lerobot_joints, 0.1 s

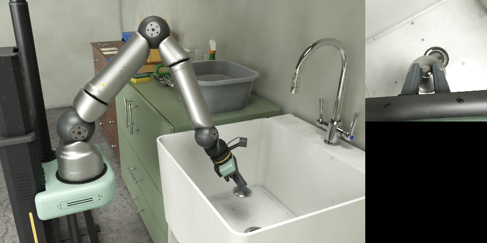R joints -3 39 -30 124 140 20 52, 534 -215 734, 52 -25 -82, -43 -90 0, 19. Torso joints 399. Base. Camera -35 -1033 1376, 36 85 -39, 92 -39 0
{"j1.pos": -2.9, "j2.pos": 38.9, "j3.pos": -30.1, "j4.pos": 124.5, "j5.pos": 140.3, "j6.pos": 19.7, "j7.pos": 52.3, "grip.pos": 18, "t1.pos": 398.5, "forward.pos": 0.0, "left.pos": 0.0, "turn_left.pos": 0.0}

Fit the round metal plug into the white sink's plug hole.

{"j1.pos": -2.5, "j2.pos": 48.6, "j3.pos": -31.8, "j4.pos": 119.9, "j5.pos": 145.1, "j6.pos": 26.4, "j7.pos": 51.0, "grip.pos": 12, "t1.pos": 398.6, "forward.pos": 0.1, "left.pos": 0.2, "turn_left.pos": 0.0}
